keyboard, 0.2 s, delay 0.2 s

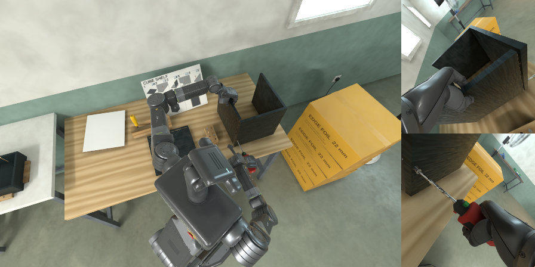R 269 1236 503, 3 100 0, 92 -3 40, 0, tips 17 38 120, 20 49 120, 5 43 119, -12 46 119, -28 62 109. L 165 1007 805, 5 100 3, -97 6 -26, 8, tips 12 -31 124, 20 -55 125, 6 -55 125, -13 -54 122, -29 -53 110. Base. Camera 2033, -1 86 51, 100 2 0

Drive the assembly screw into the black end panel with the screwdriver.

R> a1 w2 thumb 0 5 -5 index 0 7 7 little 0 -1 -1 L> x8
